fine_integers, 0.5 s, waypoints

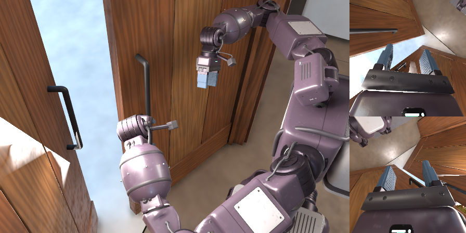R 445 -100 1179, -18 57 -80, 27 81 51, 64. L 532 226 1221, 0 -58 -81, -33 77 -55, 64. Camera 202 882 2219, 22 -59 -78, -92 -39 3
44459,-9983,117900,-2976,-27442,-8338,6400,53209,22633,122110,4852,-28579,9159,6400

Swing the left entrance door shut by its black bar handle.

46734,-6172,108680,-7812,-22110,-15089,6400,62400,18732,115749,10157,-23594,16787,6400
